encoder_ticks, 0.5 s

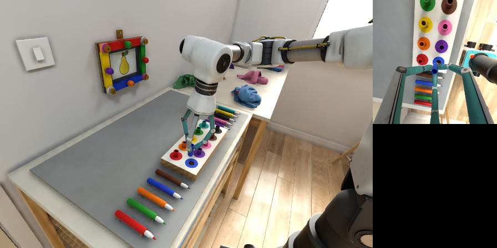R joints 68 38 -75 113 -111 95 92, 429 -60 116, 7 3 -100, -93 35 -6, 14, tips 0 -13 199, 11 7 199, -12 7 199. Torso joints 367. Base. Camera 234 390 529, 37 -75 -56, -86 -50 9
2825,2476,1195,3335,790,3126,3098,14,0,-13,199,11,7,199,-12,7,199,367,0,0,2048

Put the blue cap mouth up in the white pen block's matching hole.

2808,2478,1186,3341,777,3116,3102,0,0,-9,198,7,5,197,-7,4,197,367,0,0,2048
